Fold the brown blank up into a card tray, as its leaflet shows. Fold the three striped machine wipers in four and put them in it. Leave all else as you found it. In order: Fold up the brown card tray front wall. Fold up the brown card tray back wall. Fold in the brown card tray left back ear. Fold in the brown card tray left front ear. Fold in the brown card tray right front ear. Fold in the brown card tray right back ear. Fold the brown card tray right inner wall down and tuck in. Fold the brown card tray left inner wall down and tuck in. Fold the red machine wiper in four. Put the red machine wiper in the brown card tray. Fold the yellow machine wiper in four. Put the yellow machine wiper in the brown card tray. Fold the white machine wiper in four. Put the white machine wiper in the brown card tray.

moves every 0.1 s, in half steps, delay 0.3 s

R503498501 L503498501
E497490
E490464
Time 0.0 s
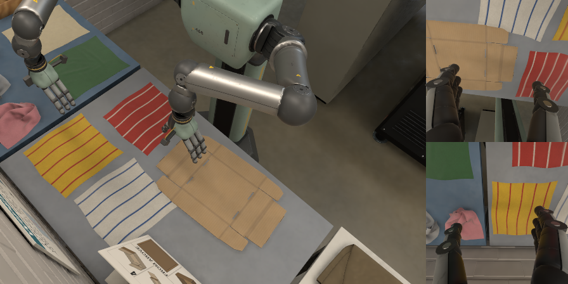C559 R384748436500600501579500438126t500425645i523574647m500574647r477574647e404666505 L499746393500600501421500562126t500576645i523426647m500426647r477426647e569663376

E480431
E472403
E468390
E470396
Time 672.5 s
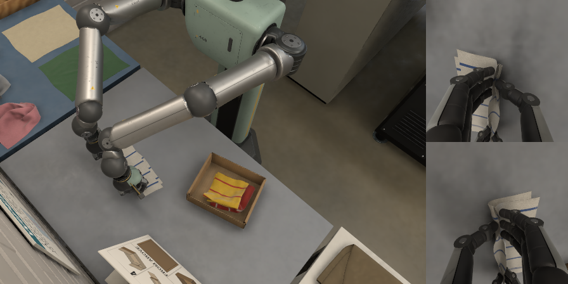C559 R429792404513599511577483562000t500494643i523513647m500511648r477513647e428688465 L458792371513598511423517438000t500505642i523487646m500488648r477487647e512696401

hold
hold
L508496504
hold
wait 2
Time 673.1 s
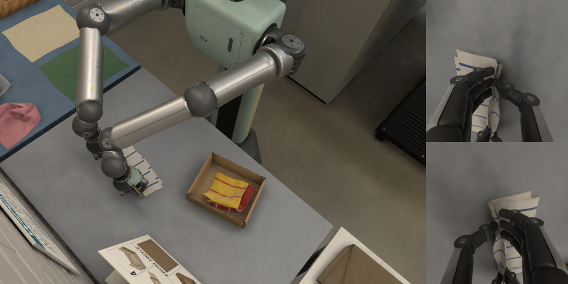C559 R429792404513599511577483562000t500494643i523513647m500511648r477513647e427688465 L458793371513599511423517438000t500505642i523487646m500488648r477487647e512696401

Rt500492502i500499500m500501499r500499500 Lt500509503i500501500m500499498r500501500
Rt500487502i500503500m500505498r500503500 Lt500515503i500497500m500495498r500497500
Rt500481502i500506500m500510498r500506500 Lt500521503i500494500m500491498r500494500
Rt500486501m500509499 Lt500514502m500492500
Rt500494500m500505500 Lt500505500
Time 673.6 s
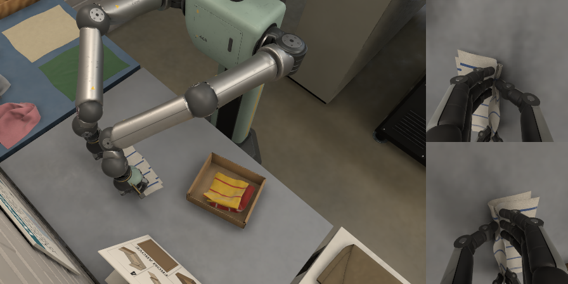C559 R429792404513599511577483562000t500494643i523513647m500511648r477513647e427688465 L458792371513599511423517438000t500505642i523487646m500488648r477487647e513695400

Rt500500501m500501501r500502500 Lm500499501
Rt500502500
R500500500 L504498502
R499500498 L501498502t500499500
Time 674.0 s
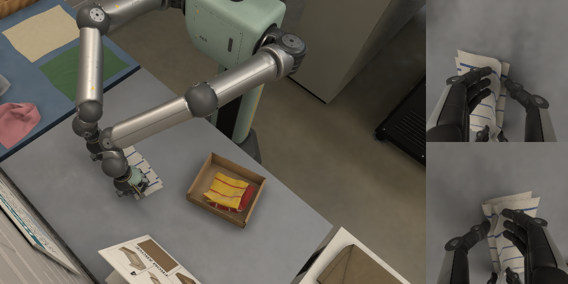C559 R429792404513599511577483562025t500478645i523518647m500520646r477518647e427688465 L458792371513599511423517438024t500522645i523481647m500480646r477482647e512695400

R498498497 L499500498
R495498497 L499498498
R492498496 L499498498
R492498496 L499496498
R492496493 L500496500
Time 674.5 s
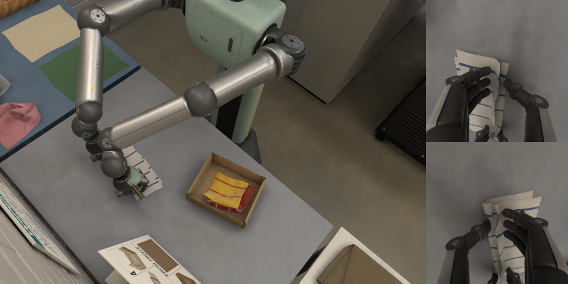C559 R429792403513599511577483562023t500479645i523519647m500519647r477519647e428689464 L458792370513598511423517438023t500521645i523481647m500481647r477481647e512696402

R494494492
R496494495 L504498502
hold
hold
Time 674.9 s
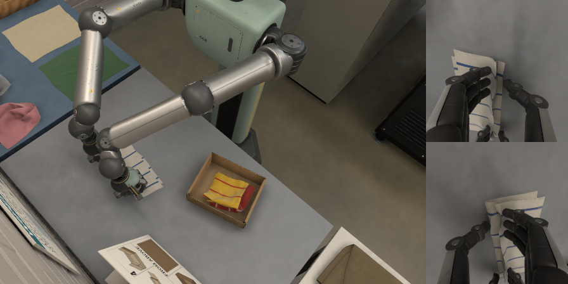C559 R427792402513599511577483562023t500479645i523519647m500519647r477519647e429689463 L456792369513598511423517438023t500521645i523481647m500481647r477481647e510698404

hold
hold
R502494503498502501500t500502500i500498500m500498500r500498500 L505494503t500498500i500502500m500503500r500502500e497506502
R502490503498502504500t500505500i500495500m500495500r500495500 L507490505498500504500t500495500i500505500m500505500r500505500e507502492
R502488503497500505500t500501500i500499500m500499500r500499500 L505488506497500505500e510492484
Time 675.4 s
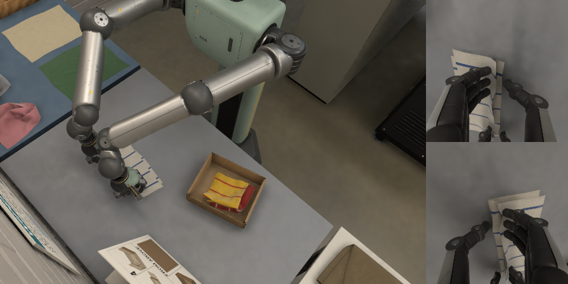C559 R426791401513599511577483562023t500479645i523519647m500519647r477519647e430689462 L456792369513598511423517438023t500521645i523481647m500481647r477481647e510698404

R507488502497500505500t500505498i500497499m500497499r500497499 L507488505497498505500t500497499i500501499m500502499r500501499
R507492505497500505500t500501500i500498500m500498500r500498500 L507492505495500504500t500492498i500504499m500505499r500504499
R505492506495500507500t500503500m500498500r500498500 L505490503495500507500t500499500i500501500m500501500r500501500
R505494506495500507500t500507498i500496499m500496499r500496499 L505494506495500507500t500495499i500503500m500503500r500503500
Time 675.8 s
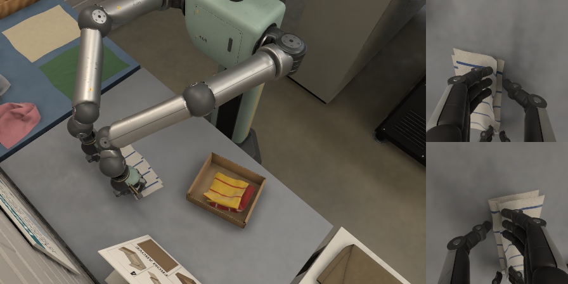C559 R426790401511599509577486562017t500482645i523516647m500516647r477516647e429688464 L456790370511599510423515438016t500518645i523485647m500484647r477485647e512696401

R507494505495500507500t500514494i500493497m500493497r500493497 L507496505495500507500t500502501i500499501m500499500r500499501
R509498505495500507500t500499500i500499500m500499500r500499500 L507498505495500507500m500499500
R511500507494500505500t500496502i500502501m500502501r500502501 L507498502495500507500
R511500507494500505500 L505500503495500507500
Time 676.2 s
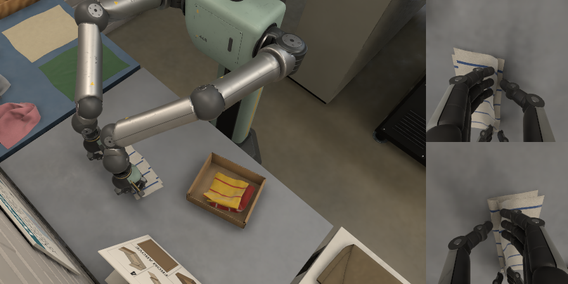C559 R427789402507600506578491562012t500485644i523514646m500514646r477514646e426685467 L456789370507600506423509437009t500514644i523487646m500487647r477487646e517692395

R508498507495500507500 L505500503495500507500
R507502505497500505500 L505502503497500505500
R502506503498500504500 L504504502498500504500
R501510502 L504510502
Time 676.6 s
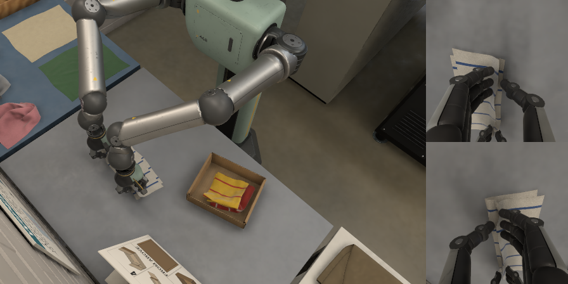C559 R428789403502600502578497562010t500486644i523513646m500513646r477513646e424684470 L457789371502600502422503437011t500515645i523486647m500486646r477486647e523690390

R501514502498500501500 L502514503498500501500
R501516502 L502516503
R502514503498500501500 L503514500498500501500
R502508503 L503508500
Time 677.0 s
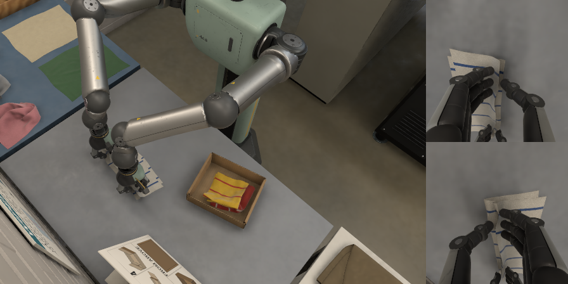C559 R428790403499600500578501562012t500485645i523513646m500514646r477513646e423685470 L457791371500600500422500437012t500515645i523486647m500486647r477486647e525690388

hold
hold
hold
hold
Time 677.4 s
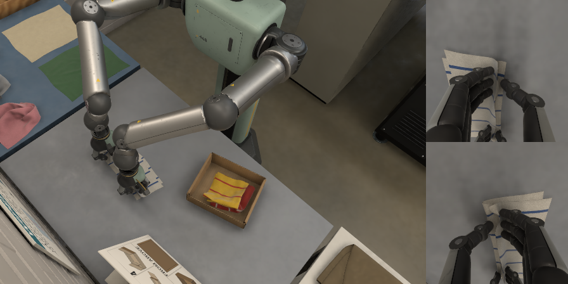C559 R429793403499600499578502562012t500485645i523513646m500514646r477513646e423686470 L457794371499600499422499437012t500515645i523486647m500486647r477486647e525691388

L500498500
hold
L501498502
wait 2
Rt500503500i500497500m500497500r500497500 Lt500497500i500504500m500503500r500504500
